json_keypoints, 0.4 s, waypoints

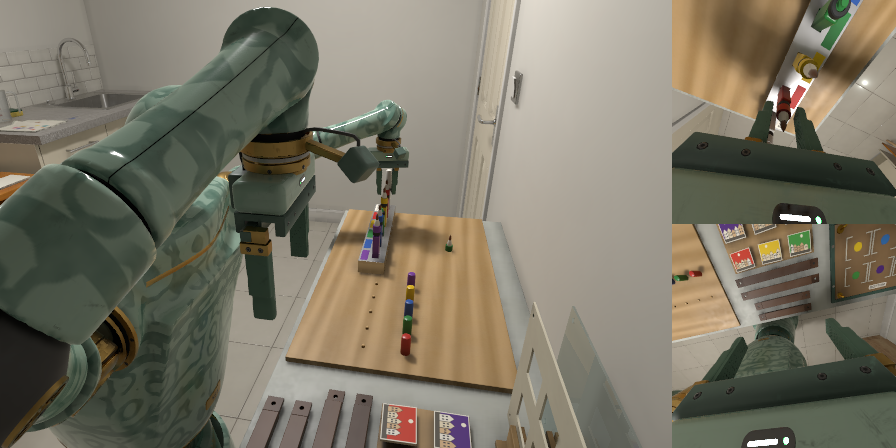R 377 -164 341, 0 0 -100, 0 -100 0, 110. L 417 645 131, 0 0 -100, -97 -22 0, 30. Base. Camera 512 -542 590, -18 88 -43, 98 20 -1
{"right": {"points": [377.6, -164.2, 461.3, 377.4, -99.2, 341.3, 377.4, -229.2, 341.3]}, "left": {"points": [416.6, 645.0, 250.6, 392.7, 639.0, 130.5, 441.5, 650.2, 130.7]}, "base": [0.0, 0.0, 0.000]}

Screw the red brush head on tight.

{"right": {"points": [377.6, -164.6, 461.2, 377.5, -99.6, 341.2, 377.5, -229.6, 341.2]}, "left": {"points": [417.4, 645.5, 250.6, 401.6, 641.2, 130.6, 433.9, 648.5, 130.7]}, "base": [0.1, -0.2, 0.000]}
